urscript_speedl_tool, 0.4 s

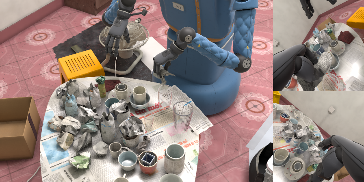R -99 862 1235, 0 100 0, -55 0 -83, 96, tips 17 -13 122, 29 106 123, 6 107 125, -18 107 121. L 89 949 1149, 0 100 0, 97 0 23, 0, tips 17 -37 123, 24 -51 125, 6 -50 124, -13 -48 121. Camera 1160, -2 68 73, 100 3 0

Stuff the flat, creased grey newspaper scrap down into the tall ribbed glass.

speedl(in_tool([0.000, 0.000, 0.000, 0.00, 0.00, 0.00]), a=5) # right
rq_move(0) # right
set_thumb([0.000, 0.000, 0.000]) # right
set_index([0.000, 0.000, 0.000]) # right
set_middle([0.000, 0.000, 0.000]) # right
set_ring([0.000, 0.000, 0.000]) # right
speedl(in_tool([-0.226, 0.049, -0.009, 0.00, 0.02, -0.68]), a=5) # left
rq_move(255) # left
set_thumb([0.000, 0.000, 0.000]) # left
set_index([0.000, 0.000, 0.000]) # left
set_middle([0.000, 0.000, 0.000]) # left
set_ring([0.000, 0.000, 0.000]) # left
